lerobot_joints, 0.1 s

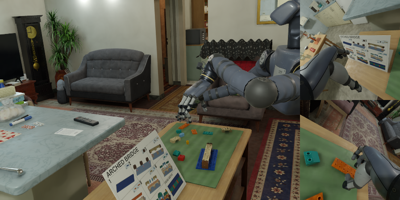R joints 16 53 -18 60 37 -41 35, 532 -622 35, 0 0 -100, 80 -60 0, 29, tips 16 16 107, 16 78 107, 7 44 75, -10 40 66, -21 39 60. L joints 95 41 -81 118 61 -105 95, 532 162 395, 0 0 -100, -91 -42 0, 96, tips 15 12 123, 21 -106 124, 4 -106 125, -13 -107 122, -28 -104 102. Torso joints 728. Base. Camera 628 1285 792, 7 -96 -29, -100 -5 -6
{"right_j1.pos": 15.7, "right_j2.pos": 53.0, "right_j3.pos": -18.2, "right_j4.pos": 60.4, "right_j5.pos": 37.1, "right_j6.pos": -40.7, "right_j7.pos": 34.7, "right_grip.pos": 31, "right_thumb_x.pos": 16.0, "right_thumb_y.pos": 16.3, "right_thumb_z.pos": 106.8, "right_index_x.pos": 16.4, "right_index_y.pos": 77.6, "right_index_z.pos": 107.4, "right_middle_x.pos": 6.6, "right_middle_y.pos": 43.8, "right_middle_z.pos": 74.6, "right_ring_x.pos": -10.0, "right_ring_y.pos": 40.3, "right_ring_z.pos": 65.9, "right_little_x.pos": -21.3, "right_little_y.pos": 39.2, "right_little_z.pos": 59.6, "left_j1.pos": 94.8, "left_j2.pos": 41.0, "left_j3.pos": -81.2, "left_j4.pos": 118.3, "left_j5.pos": 60.8, "left_j6.pos": -104.7, "left_j7.pos": 95.5, "left_grip.pos": 100, "left_thumb_x.pos": 15.1, "left_thumb_y.pos": 12.0, "left_thumb_z.pos": 123.1, "left_index_x.pos": 21.1, "left_index_y.pos": -105.7, "left_index_z.pos": 124.2, "left_middle_x.pos": 4.0, "left_middle_y.pos": -106.2, "left_middle_z.pos": 125.3, "left_ring_x.pos": -12.5, "left_ring_y.pos": -106.9, "left_ring_z.pos": 121.5, "left_little_x.pos": -28.1, "left_little_y.pos": -104.4, "left_little_z.pos": 102.2, "t1.pos": 728.2, "forward.pos": 0.0, "left.pos": 0.0, "turn_left.pos": 0.0}

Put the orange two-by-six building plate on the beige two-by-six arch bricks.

{"right_j1.pos": 16.2, "right_j2.pos": 52.2, "right_j3.pos": -18.5, "right_j4.pos": 59.1, "right_j5.pos": 36.8, "right_j6.pos": -40.0, "right_j7.pos": 34.3, "right_grip.pos": 27, "right_thumb_x.pos": 16.0, "right_thumb_y.pos": 20.3, "right_thumb_z.pos": 105.8, "right_index_x.pos": 16.4, "right_index_y.pos": 73.6, "right_index_z.pos": 107.4, "right_middle_x.pos": 6.6, "right_middle_y.pos": 43.8, "right_middle_z.pos": 74.7, "right_ring_x.pos": -10.0, "right_ring_y.pos": 40.5, "right_ring_z.pos": 66.5, "right_little_x.pos": -21.0, "right_little_y.pos": 39.3, "right_little_z.pos": 59.3, "left_j1.pos": 94.8, "left_j2.pos": 41.0, "left_j3.pos": -81.2, "left_j4.pos": 118.3, "left_j5.pos": 60.8, "left_j6.pos": -104.7, "left_j7.pos": 95.4, "left_grip.pos": 100, "left_thumb_x.pos": 15.0, "left_thumb_y.pos": 12.0, "left_thumb_z.pos": 123.1, "left_index_x.pos": 21.1, "left_index_y.pos": -105.6, "left_index_z.pos": 124.2, "left_middle_x.pos": 4.0, "left_middle_y.pos": -106.2, "left_middle_z.pos": 125.3, "left_ring_x.pos": -12.6, "left_ring_y.pos": -106.9, "left_ring_z.pos": 121.5, "left_little_x.pos": -28.1, "left_little_y.pos": -104.4, "left_little_z.pos": 102.2, "t1.pos": 728.2, "forward.pos": -0.1, "left.pos": 0.0, "turn_left.pos": 0.0}
